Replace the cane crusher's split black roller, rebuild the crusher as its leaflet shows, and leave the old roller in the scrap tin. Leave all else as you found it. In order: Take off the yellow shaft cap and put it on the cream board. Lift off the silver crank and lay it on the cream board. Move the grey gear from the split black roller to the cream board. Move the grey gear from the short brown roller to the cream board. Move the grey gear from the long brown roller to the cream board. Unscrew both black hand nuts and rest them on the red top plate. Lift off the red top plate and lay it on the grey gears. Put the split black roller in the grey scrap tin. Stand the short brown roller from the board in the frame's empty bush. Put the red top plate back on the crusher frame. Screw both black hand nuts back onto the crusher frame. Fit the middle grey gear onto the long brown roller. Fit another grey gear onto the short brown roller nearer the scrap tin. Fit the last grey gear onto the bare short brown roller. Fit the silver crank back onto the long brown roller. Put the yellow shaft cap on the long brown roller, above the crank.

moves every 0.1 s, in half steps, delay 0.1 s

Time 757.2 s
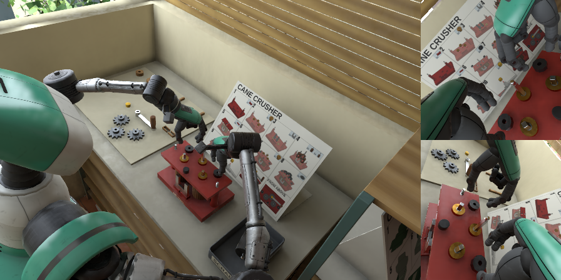C543 R523669405500600500479500598039t515520625i523574625m506574625r490540566l479539560e533647304 L499667432501600499404500471039t515480624i524426625m506426625r490460566l479461560e397641452

R502536499t501516497i500493499m500493498r500500497l500500498 L501540497t500499500i500501500m500501500r500501500l501500500
R497530499t500499500i500499500m500499500r500501500l501500500 L499532498t500491498i500505499m500505499r500500499l500500499
R497518499m500502501r500500501 L497520499t499506501i500498500m500499501r500500501l500500501
Rt499491501i500503500l500500501
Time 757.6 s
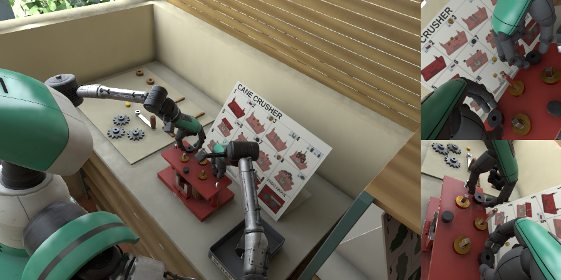C543 R523677405500600500479500598032t515524624i523571625m506571625r490540566l479539559e532650302 L499675431500600499404500471027t515473623i524431625m506431624r490460565l479461559e396645452

Rt500497500 Li500497501m500497501
R500498500
Ll500500499
Rt500505500i500496500m500495500 Lt500495500i500505500m500505500
Li500506500
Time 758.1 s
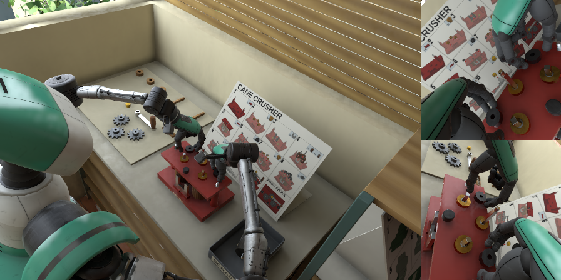C543 R523677405500600500479500598036t515521624i523572625m506573625r490540566l478539560e532650302 L499676431500600499404500471036t515479624i524428626m506428625r490460566l478461560e396645452

Rt500505500i500496500m500495500 Li500506500m500505500
Rt500504500i500496500m500495500 Lt500497500i500506500m500505500
Rt500503500i500496500m500495500 Lt500497500i500506500m500505500
Rt500499500i500496500m500499499 Lt500501501i500501500m500506500
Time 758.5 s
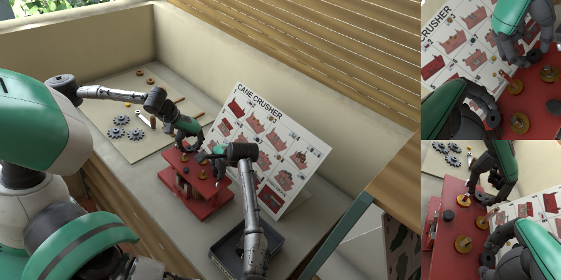C543 R523677405500600500479500598025t515527624i523567625m506566626r490540566l478539560e532650302 L499676431501600499404500471024t515474624i524435626m506435626r490460566l478461559e396645452

Rt500502499i500501500m500498499 Lt501497499i500502499m500501499
Rt501509498i500499499m500496498r500500498l501500499 L500500500t501490497i499504498m500502498r500500498l501500498
R500494500t501514497i499497499m500494498r500500497l501500497 L500494500t501485496i499506498m500503498r500500497
R500486500i499495499r500500497 L500486500t501488497i499507498m500504498r500500497l501499497
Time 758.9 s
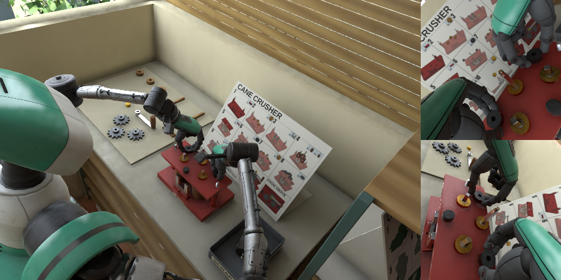C543 R523677405500600500479500598023t515527624i524566625m507566625r490540565l479539559e532650302 L499676431500600499404500471022t515473624i524436625m506436625r490460565l479461558e396645452

R501474497m499493498r500500497l501500497 L497474499i499508498m500505498r500500497
R500466491i499494499r500500497l501501497 L491466500r500500497l501499498
R498468479r500500497 L477468503t502488497r500500497l500500498
R497484461t500512497r500500497l500500498 L461482507r500500497l500500498
